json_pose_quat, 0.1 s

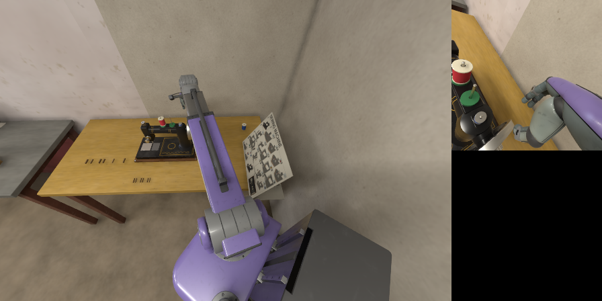R 607 -374 1091, -4 2 -100, 88 -48 -4, 43, tips 15 19 122, 24 76 123, 7 77 123, -9 31 78, -18 32 70. Base. Head -55 52. Camera -1 108 1669, 35 -50 -79, -82 -58 0
{"arm": {"position": [0.607, -0.374, 1.091], "rotation": [0.017, -0.859, -0.511, 0.011], "gripper": 0.043, "thumb": [0.015, 0.019, 0.122], "index": [0.024, 0.076, 0.123], "middle": [0.007, 0.077, 0.123], "ring": [-0.009, 0.031, 0.078], "little": [-0.018, 0.032, 0.070]}, "base": [0.000, 0.000, 0.000], "head": [-0.958, 0.908]}

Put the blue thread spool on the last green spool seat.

{"arm": {"position": [0.573, -0.429, 1.063], "rotation": [0.016, -0.926, -0.378, 0.015]}}
